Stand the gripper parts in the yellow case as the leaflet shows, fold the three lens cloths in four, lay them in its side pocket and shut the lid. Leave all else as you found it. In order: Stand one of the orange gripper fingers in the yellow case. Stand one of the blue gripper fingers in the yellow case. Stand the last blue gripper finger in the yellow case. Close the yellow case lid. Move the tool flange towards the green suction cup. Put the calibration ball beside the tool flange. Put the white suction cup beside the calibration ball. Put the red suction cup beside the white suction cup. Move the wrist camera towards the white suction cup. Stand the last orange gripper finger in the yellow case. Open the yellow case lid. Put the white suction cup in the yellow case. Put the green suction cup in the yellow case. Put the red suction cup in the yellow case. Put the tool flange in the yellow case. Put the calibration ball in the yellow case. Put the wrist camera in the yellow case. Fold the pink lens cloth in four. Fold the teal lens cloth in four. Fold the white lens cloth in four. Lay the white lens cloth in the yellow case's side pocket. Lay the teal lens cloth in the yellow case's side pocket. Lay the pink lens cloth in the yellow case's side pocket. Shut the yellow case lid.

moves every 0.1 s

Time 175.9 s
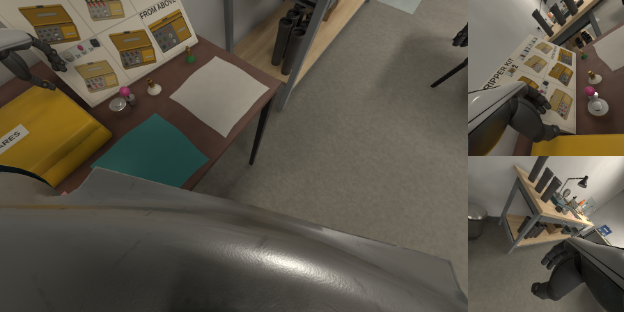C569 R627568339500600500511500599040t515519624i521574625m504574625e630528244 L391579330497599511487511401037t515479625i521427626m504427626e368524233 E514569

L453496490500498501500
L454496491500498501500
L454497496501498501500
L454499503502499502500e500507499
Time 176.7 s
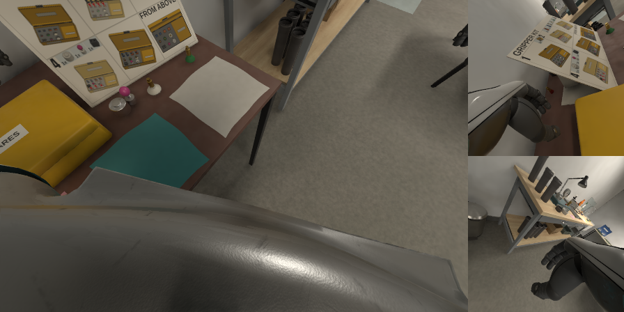C569 R627567339500600500511500599040t515519624i521574625m504574625e630527244 L354580337493598517488516402038t515479625i521426626m504427626e367528235 E514569

L466511531504502504500
L468512532505502504500
L475514535505503504500
L485517539505505504500
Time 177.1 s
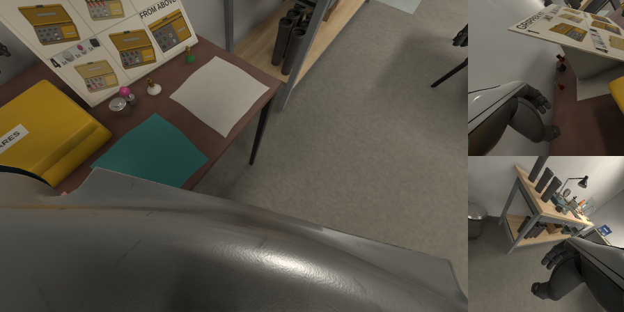C569 R627567339500600500511500599040t515519624i521574625m504574625e630527244 L342586352490597523482521404038t515479625i521426626m504427626e366533250 E514569

L496519542505506505500
L502519540505506505500
L504514529504505504500
L503508518502503503500
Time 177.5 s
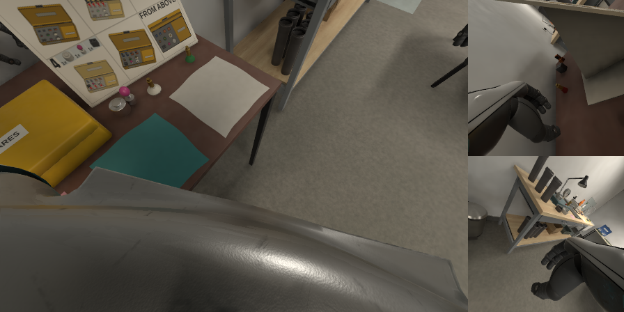C569 R627567339500600500511500599040t515519624i521574625m504574625e630527243 L342593366487594530474526407038t515479625i521426626m504427626e369534267 E514569

L503505513502502501500
L503505512502502501500
L503506512502502502500
L503504512502502502500
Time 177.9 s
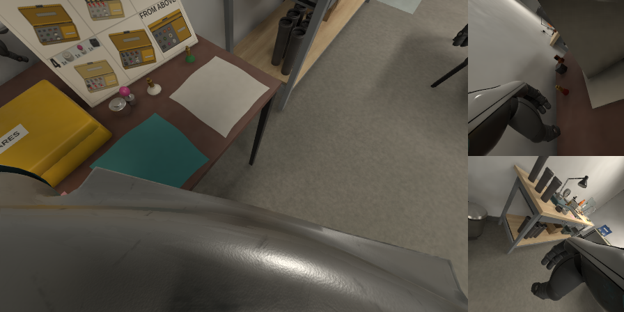C569 R627567339500600500511500599040t515519624i521574625m504574625e630527244 L344595372486593533470528409038t515479625i521426626m504427626e371533274 E514569

L503505513502502501500
L509507519503504501500
L516509525504505501500
L517509523505504500500
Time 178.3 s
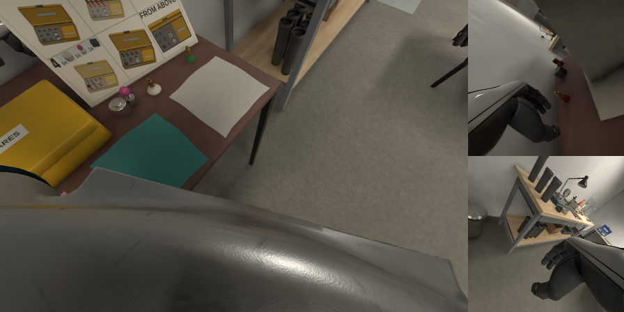C569 R627567339500600500511500599040t515519624i521574625m504574625e630527244 L348598381487591538465532412038t515479625i521426626m504427626e375537282 E514569

L513505517504503500500
L507502509
hold
hold
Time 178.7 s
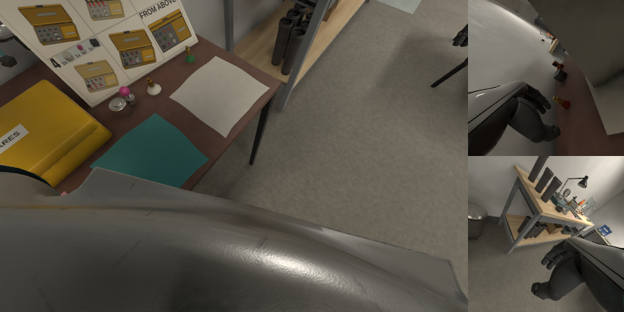C569 R627567339500600500511500599040t515519624i521574625m504574625e630527244 L351599384488590541463534414038t515479625i521426626m504427626e377541285 E514569

hold
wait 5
L500500501501500500500
L502500502
L504500504
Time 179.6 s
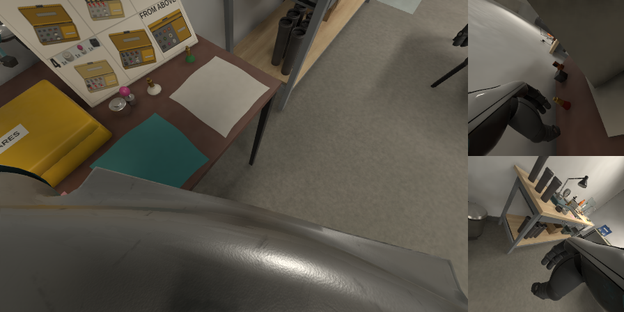C569 R627567339500600500511500599040t515519624i521574625m504574625e630527244 L351598385488590542463535414038t515479625i521426626m504427626e377541285 E514569

L504500505501500500500
L503500504
L503500504501501500500
L504500504
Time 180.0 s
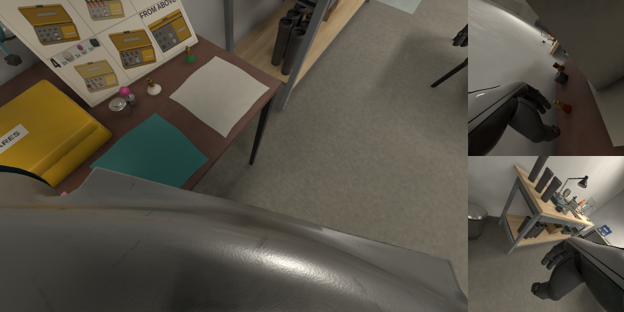C569 R627567339500600500511500599040t515519624i521574625m504574625e630527244 L353598387488589543462536415038t515479625i521426626m504427626e378542286 E514569

L504501504501500500500
L504500504
L504500504
L504500505501501500500
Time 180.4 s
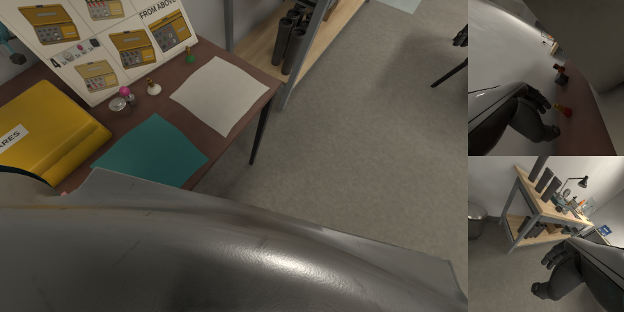C569 R627567339500600500511500599040t515519624i521574625m504574625e630527244 L355599388488589544462537415038t515479625i521426626m504427626e378542287 E514569

L504500505
L504501504
L504501504
L504500504e503505501
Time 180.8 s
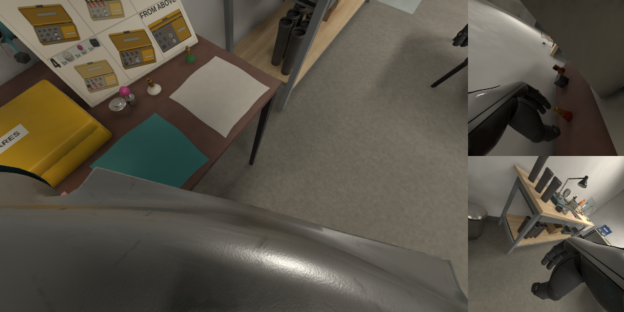C569 R627567339500600500511500599040t515519624i521574625m504574625e630527244 L356599390488589545462537416038t515479625i521426626m504427626e380543289 E514569

L504500504501500500500
L503501503
L504500504
L505500505
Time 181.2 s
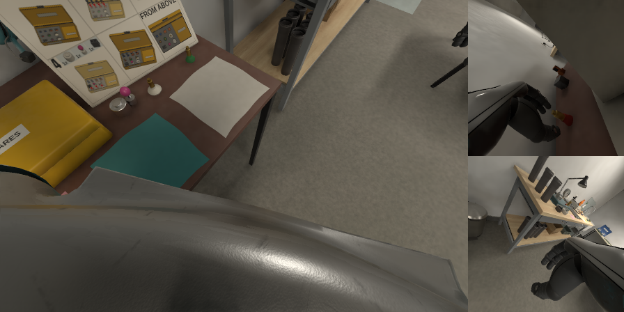C569 R627568340500600500511500599040t515519624i521574625m504574625e630528244 L358599392488588545462538416038t515479625i521426626m504427626e380545289 E514569

L505501505
L504501504
L502502503
L502504502
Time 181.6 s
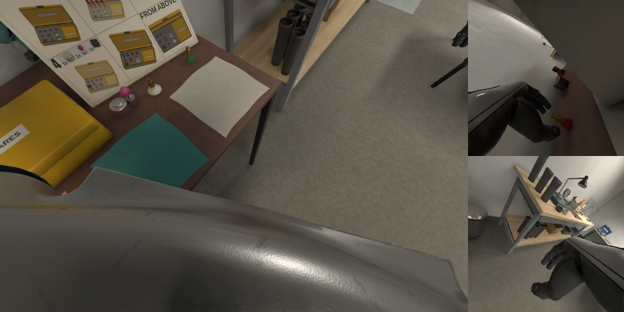C569 R627568340500600500511500599040t515519624i521574625m504574625e630528244 L359600394488588545462538416038t515479625i521426626m504427626e382546291 E514569

L502506501
L502506501
L501505502
L501505502
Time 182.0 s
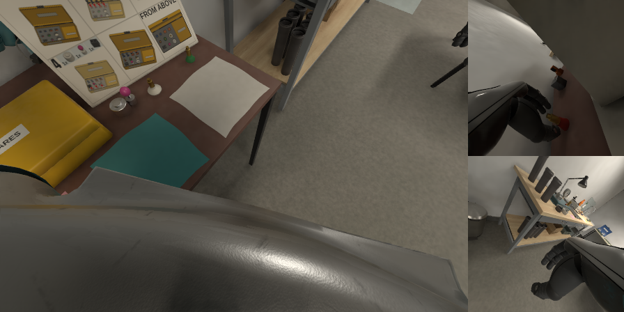C569 R627568340500600500511500599040t515519624i521574625m504574625e630528244 L360602394488588545462538416038t515479625i521426626m504427626e383547292 E514569

L502506501
L501506501
L500505500e503508502
L500504500
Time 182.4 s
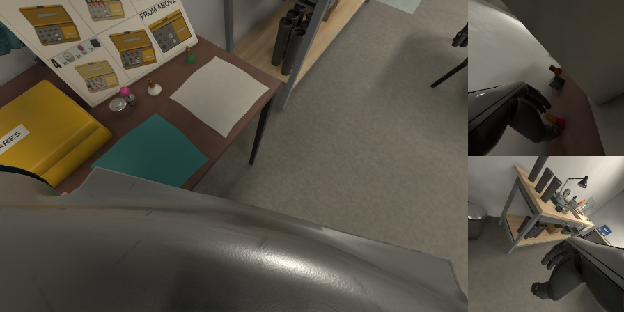C569 R627568340500600500511500599040t515519624i521574625m504574625e630528244 L361605395488588545462538416038t515479625i521426626m504427626e385550293 E514569

hold
hold
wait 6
Lt500495500i500506500m500505500
Lt500494500i500507500m500506500
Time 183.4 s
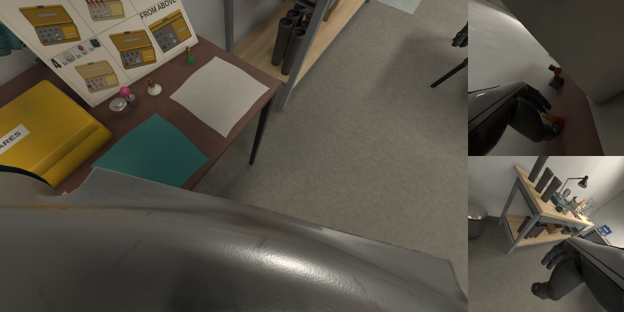C569 R627568340500600500511500599040t515519624i521574625m504574625e630528244 L361605395488588545462538416032t515477625i521430626m504429626e385550293 E514569

Lt500494500i500507500m500506500
Lt500495500i500507500m500506500
Lt500495500i500507500m500506500
Lt500495500i500507500m500506500
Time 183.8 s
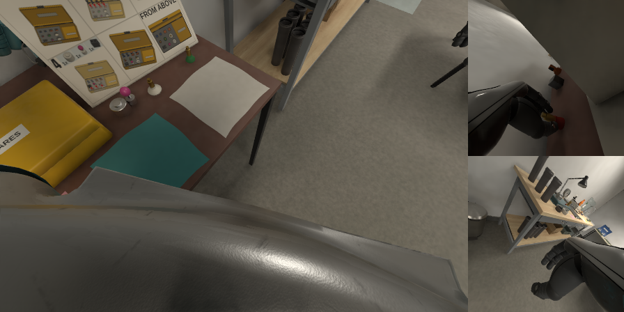C569 R627568340500600500511500599040t515519624i521574625m504574625e630528244 L360605395488588545462538416018t515470625i521439626m504437626e385550293 E514569

Lt500495500i500507500m500506500
Lt500495499i500507499m500506499
Lt500500499i500503499m500506499
Lt500496499i499504499m500501499
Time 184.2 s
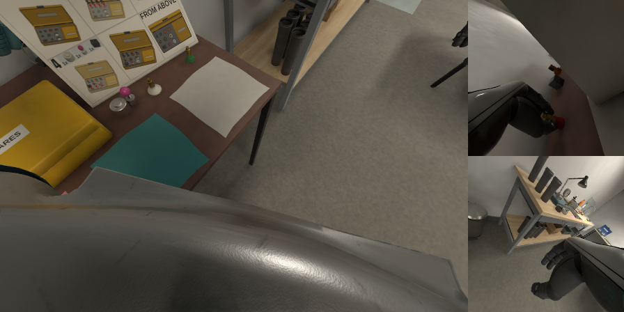C569 R627568340500600500511500599040t515519624i521574625m504574625e630528244 L360605395488588545462538416011t515469625i522443626m504443625e385550293 E514569

Lt501491498i499505498m500500499
Li499506498
Lm500501499
Lt500494499i500505499m500501500
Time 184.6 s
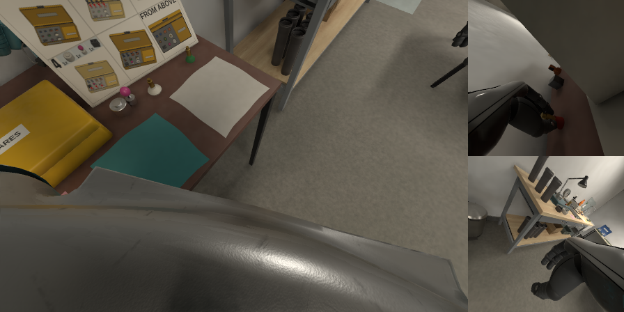C569 R627568340500600500511500599040t515519624i521574625m504574625e630528244 L360605395488588545462538416010t515467625i521443626m504442625e385550293 E514569

Li500504499
hold
hold
hold
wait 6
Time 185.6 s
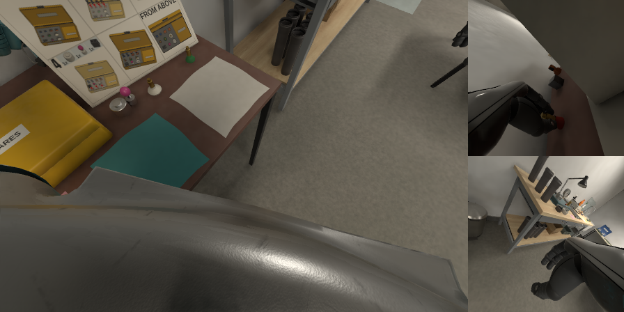C569 R627568340500600500511500599040t515519624i521574625m504574625e630528244 L360605395488588545462538416010t515467625i521443626m504441625e385550293 E514569

Le501506499
hold
L500500500e502509499
Le503510499
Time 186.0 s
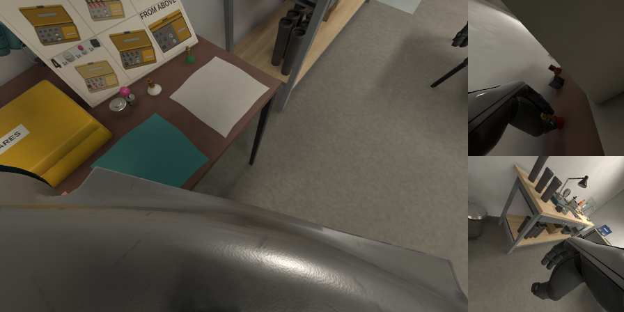C569 R627568340500600500511500599040t515519624i521574625m504574625e630528244 L361605395488588545462538416010t514467625i521443626m504442625e385553293 E514569

hold
Lt502495498e503508500
L501500501
Le505510501
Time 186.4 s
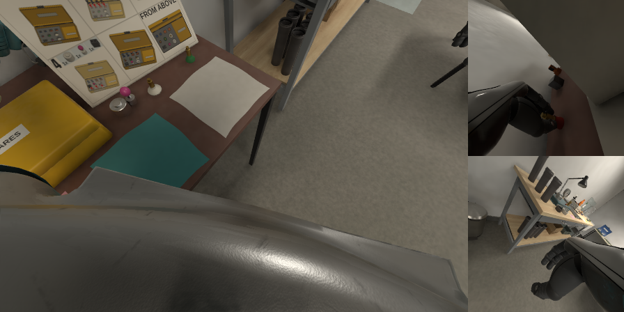C569 R627568340500600500511500599040t515519624i521574625m504574625e630528244 L361605395488588545462538416010t515467624i521443626m504442625e387556292 E514569

Le506511502
Le506510502
Le506507503
Le507507503
